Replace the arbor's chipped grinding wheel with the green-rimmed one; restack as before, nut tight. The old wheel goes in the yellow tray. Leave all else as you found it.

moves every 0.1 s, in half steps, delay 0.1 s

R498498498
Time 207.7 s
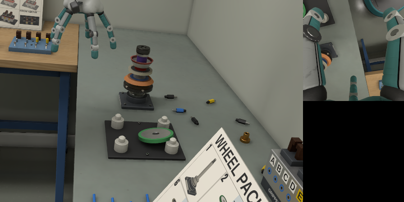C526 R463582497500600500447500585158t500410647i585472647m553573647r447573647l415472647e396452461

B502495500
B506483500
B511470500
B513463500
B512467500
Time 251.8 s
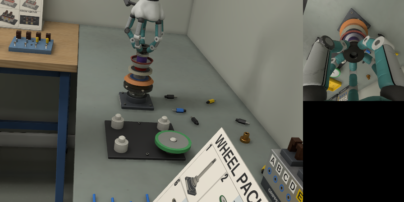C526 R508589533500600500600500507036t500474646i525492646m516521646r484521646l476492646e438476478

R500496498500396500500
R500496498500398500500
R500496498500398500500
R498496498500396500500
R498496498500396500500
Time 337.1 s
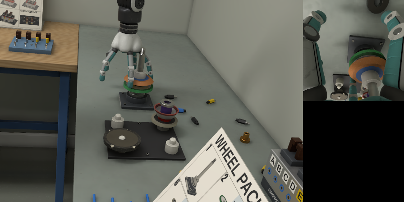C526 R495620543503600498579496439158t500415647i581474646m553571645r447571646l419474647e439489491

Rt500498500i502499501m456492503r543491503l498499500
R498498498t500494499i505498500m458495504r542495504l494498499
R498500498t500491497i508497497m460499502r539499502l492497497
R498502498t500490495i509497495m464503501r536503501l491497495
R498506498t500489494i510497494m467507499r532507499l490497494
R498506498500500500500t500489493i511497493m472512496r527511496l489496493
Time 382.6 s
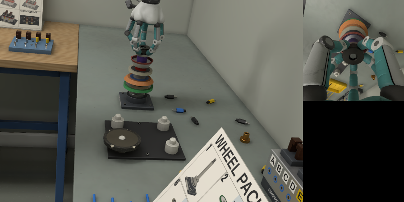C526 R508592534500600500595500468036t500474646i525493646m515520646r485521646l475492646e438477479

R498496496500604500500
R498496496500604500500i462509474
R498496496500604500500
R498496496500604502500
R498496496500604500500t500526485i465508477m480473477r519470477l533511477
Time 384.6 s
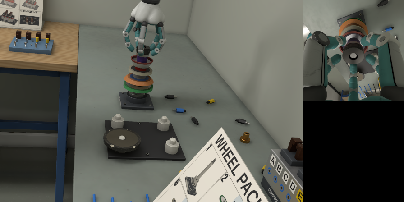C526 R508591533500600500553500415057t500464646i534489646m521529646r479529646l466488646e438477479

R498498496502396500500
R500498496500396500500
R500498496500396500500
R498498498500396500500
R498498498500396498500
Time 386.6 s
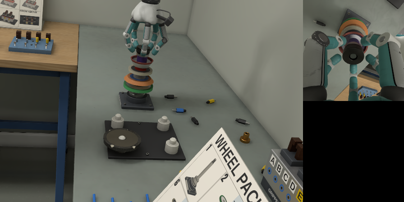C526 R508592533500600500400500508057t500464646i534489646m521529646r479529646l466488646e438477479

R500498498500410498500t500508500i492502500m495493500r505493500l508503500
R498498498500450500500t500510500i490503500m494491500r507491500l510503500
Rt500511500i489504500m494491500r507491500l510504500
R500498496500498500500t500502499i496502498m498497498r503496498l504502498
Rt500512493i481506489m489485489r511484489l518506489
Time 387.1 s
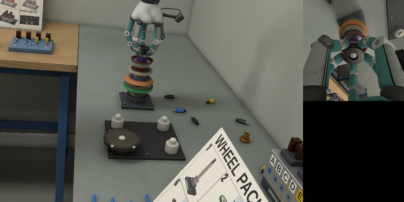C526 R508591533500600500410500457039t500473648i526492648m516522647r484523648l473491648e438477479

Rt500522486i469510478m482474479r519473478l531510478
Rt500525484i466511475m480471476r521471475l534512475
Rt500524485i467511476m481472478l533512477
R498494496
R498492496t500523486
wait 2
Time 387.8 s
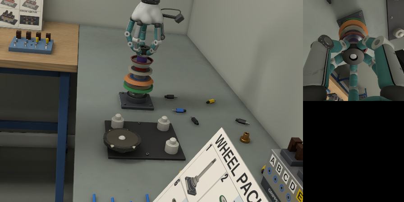C526 R508592533500600500410500457036t500474645i525491645m515521645r485521646l475491645e438477479

R500492496502544500500
R500492496502586500500
R500492496500600500500
R500492496500602500500
R500492496500604500500
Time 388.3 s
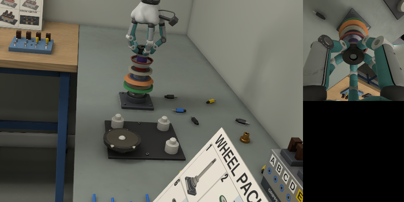C526 R508592533500600500403500526036t500474645i524491645m515521645r485522646l475491645e438477479

R500492496500604500500
R500492496500602500500
R500492496500602500500
R500492496500602500500i468512477r519470476
R500492496500602500500
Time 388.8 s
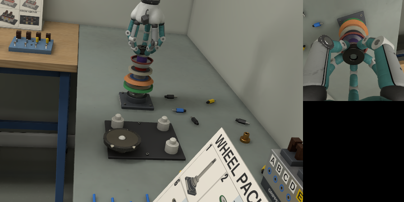C526 R508592533500600500467500594036t500474645i525491645m515521645r485522646l475492645e438477479

R500492496500602500500
R500492496500602500500
R500492496500602500500
R500492496500602500500
R500492496500602500500
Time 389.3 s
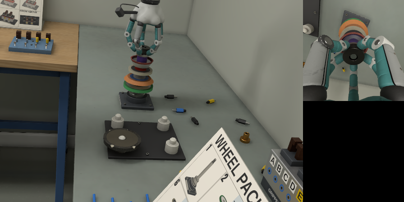C526 R508592533500600500560500580036t500474645i525491645m515521645r485522646l475492645e438477479

R500492494500602500500
R500492494500602500500
R500492494500602500500
R500492496500602500500
R500492496500602500500i468513476r518470476
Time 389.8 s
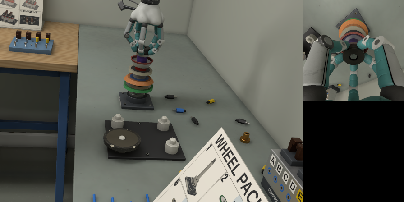C526 R508592533500600500600500506036t500474645i525491645m515521645r485521646l475492645e438477479

R500492494500602500500
R500492494500602500500
R500492494500602500500
R500492494502594500500
R500492496502560500500
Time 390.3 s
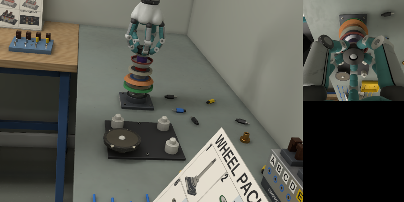C526 R508592533500600500556500417036t500474645i525489645m517520645r487522645l475493645e438477479

R500492496500522500500i468517476r515469477l532510478
hold
Rm477475478r514468477l532508478
R500492496500504500500
R500492496500518500500
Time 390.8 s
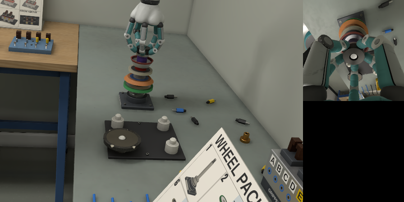C526 R508592533500600500548500412036t500474645i525489645m517520645r487522645l475493645e438477479

R500492496500528500500
R500492496500522500500i468518476m477475478r513468477l532507478
Ri468519476m475476478r511467477l533505479
R502492496
Ri468520475m473478478r510466477l533503479
Rt500518490i473513483m482480485r511473483l525504485
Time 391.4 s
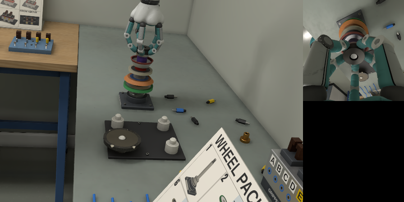C526 R508592533500600500536500407036t500474645i525489646m519518645r489523645l475494645e438477479

Rt500506497i491506496m492493496r503490496l510501496
R502490496t500499500i500501500m500500501r499500500l500501500
Ri500501500m500501500r499500500l499500500
Ri500501499r499500499
Rt500501499i500501499m500501499r500500499l501500499
Rt500499499i502500500m501503500r499502500l499499499
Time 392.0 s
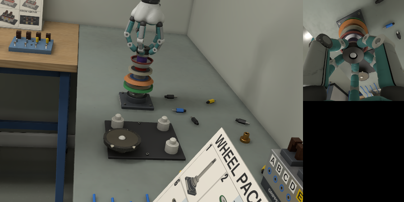C526 R508591533500600500535500406041t500470646i527488646m520520645r487525645l472494646e438477478

Rt500494499i508499500m503507500r494506500l494497499
Rt500489500i510498500m504510501r491508501l489494500
Ri508499501m503509501r492506501l491495501
Rt500496501m501506501r494503501
hold
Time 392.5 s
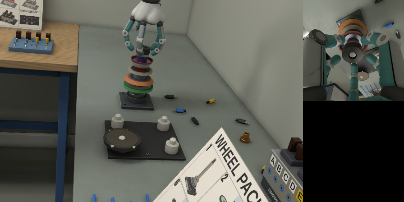C526 R508591533500600500534500406062t500459646i537487647m524530646r478532646l462488646e438477478

hold
Ri501500500m500501500
Rm500501500
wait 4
R498500498
hold
hold
hold
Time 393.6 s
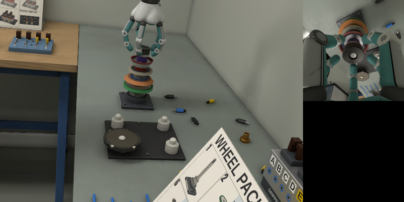C526 R508591533500600500534500406063t500460646i538487647m523532647r477532646l462488646e438477479

Rt500503500i496502500m498497500r502498500l502500500
Rt500506500i493503500m496495500r504495500l506501500
Rt500509500i490504500m494492500r505492500l509502500
Rt500510500i489504499m493491500r506491500l510503500
Rt500511500i489504499m493491500r507490500l510504500
Rt500511500i495502500m494492500r507491500l511504500
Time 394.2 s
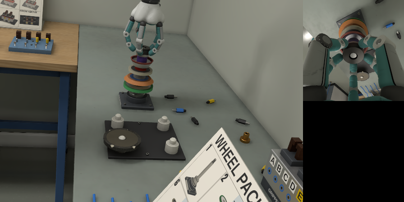C526 R508591533500600500534500406041t500471647i527492647m516523647r483523647l472491646e438477479

R498500496t500501499i498500499m499498499r501499499l502501500
Rt500511494i484505492m490486491r510487491l513504493
Rt500521487i470509481m481474480r518475481l526508483
Rt500528483i462512473m477469473r522469474l534511475
Ri463511474r522471475
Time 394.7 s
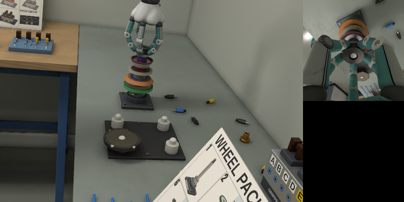C526 R508592533500600500535500406036t500473646i525493646m516521646r485521646l476492645e438477479

Rl532511477
R500498496500512500500
R500498496500534500500
R500498496500546500500l532509478
R500496496500544500500i465514474m474472474r519470476l533506478
R500496496500532502500i466517474m472474474r516468476l534502478
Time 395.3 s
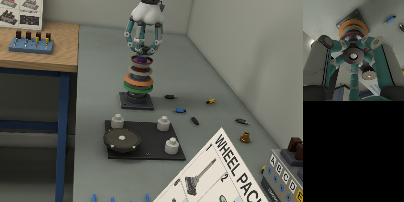C526 R508592533500600500515500401036t500474646i524488646m519518646r488523645l475496645e438477479

R500496496500516500500i467520474m470476474l535499478
R500496496500506500500i468522475m468477475r512466477l535496478
Ri469523475m468478475l536495478
Ri469524475m467479475r511465477l536493478
R500496496500512500500
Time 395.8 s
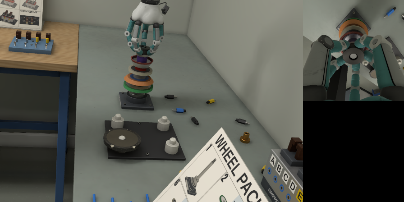C526 R508592533500600500502500400036t500474646i522486645m521516645r490524645l474498645e438477479

R500496496500524500500i469525474m466479474r510464476l537491477
R500496496500528500500i470526474m465480474r509464476l537490477
Rt501526484i471528474m464481474r508463476l538488476
Rt501526484i472530474m463482474r507462476l538485476
Rt501526484i472531474m462482474r506462476l539484476
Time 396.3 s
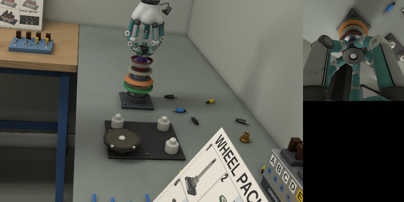C526 R508592533500600500492500400036t500474646i522485645m521515645r491524645l474499645e438477479

Rt501526484i473532474m462483474r505461476l539482475
Rt500514493i482517488m478487488r507479489l524493489
Rt500500501i499500500m500499500r501500500l501500500
R500494496t500499500i501500500m501500500r499500500l499500500
Rm499501500r499500500
Rt500500499m499502500r499500500
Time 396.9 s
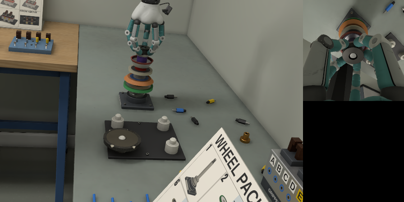C526 R508592533500600500490500401041t500470647i523483646m523516646r491526646l471500645e438477479

Ri501501500r499500500l500498500
R498498498t500497499i505500500m502505500r496503500l497497500
Rt500491499i512501500m502511500r490506500l492493500
Rt500488500i514502501m502513501r489506501l490489501
Rt500493501i510503501m501510501r491504501l493492501
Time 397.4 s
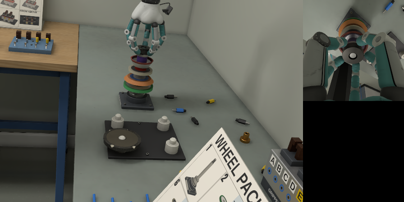C526 R508591533500600500488500401052t500464646i531485646m524524646r485529646l466495646e438477479

Rt500498501m500506501r494502501l497495501
Rm500503500r497501500
hold
Rm500501500
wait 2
R500484498
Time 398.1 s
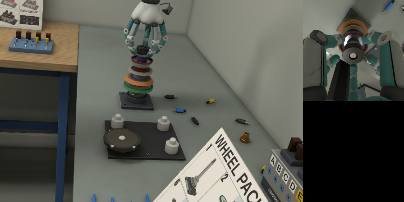C526 R508592533500600500488500401064t500460647i538487647m524532647r477532646l462488647e438477479

R500468498
R498454496
R498448496
R500456498
R500468498
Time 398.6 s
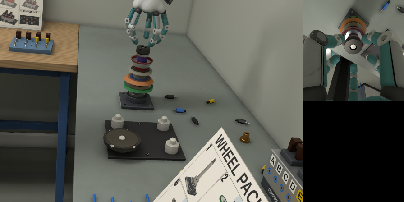C526 R508581533500600500488500401064t500460647i538487647m524532647r477532646l462488647e435473476

R500484498
hold
R498498496
hold
Ri501500500r499500500
Rt500493502i511497502m504506502r495506502l490496502
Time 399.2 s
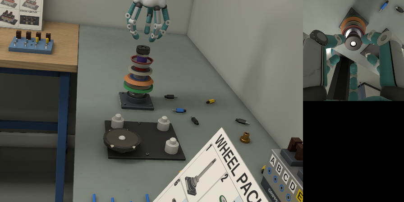C526 R508579533500600500488500401064t500460647i538487647m524532647r477532646l462488647e435473476

Rt500480504i536489503m513519504r486519504l465488502
Rt500465503i553483496m521530502r480528503l447483495
Rt500461498i554483486m522530498r476533498l446482486
Ri540487481m517523496l459487481
Rt500484496l480494488
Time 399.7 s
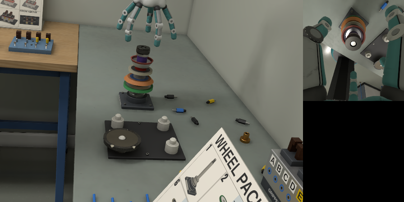C526 R508579533500600500488500401152t500416648i601467639m549567649r450568649l399467638e435473476

Ri511497491m504506498l488496491
Rt500496499i505498495
Rt500500499
R500498494t500506500m499499499r500499499
R499498482500494500500t500509501i503499497m497496500r502496500
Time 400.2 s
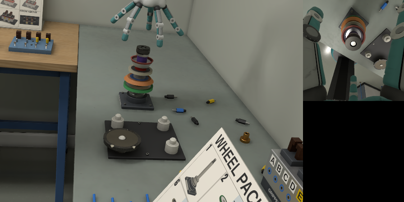C526 R508579533500600500488500401158t500410646i610464632m553572647r448572647l388463629e435473476

R496500464500488500500t500510501m495494500r504494500
R493508442500476500500t500510500m495492500r506493500
R492518423502464500500t500508500m494492500r506492500
R491526409500452500500t500506499m494492499r506492499
R489530405500444500500t500505500m494492500r506492500
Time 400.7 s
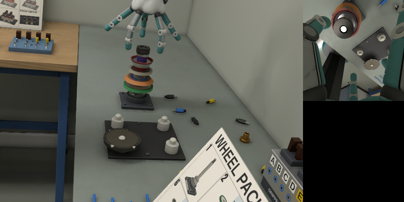C526 R506583517500600500516500401133t500426647i610464632m544560647r456560647l387463629e433467468

R491530407500440500500t500505500m497496500r506492500
R491530411500438500500t500506500m497496500r503496500
R490532415500436500500m500499500r500501500
R490532417498436500500t500503500i502500498m495493500r504495500l502501502
R492532419498436500500t500497500i503499497m499499500r500499500l500500499
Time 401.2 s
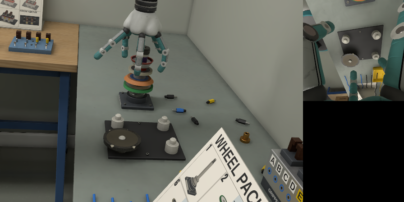C526 R504591495500600501564501424119t500433647i610464632m540555647r461555647l387463629e433464461

R492534419500436500500t500499500i503499497m499499500r501499500l500500499
R490536417500436500500t500503500i503499497m498498500r501498500l499500499
R490538415500438498500t500515500i500500499m492489500r507490500l501501502
R490544415500440498500t500501500i503499497m501500500r499500500l499500500
R490548415498442500500t500498500m503503500
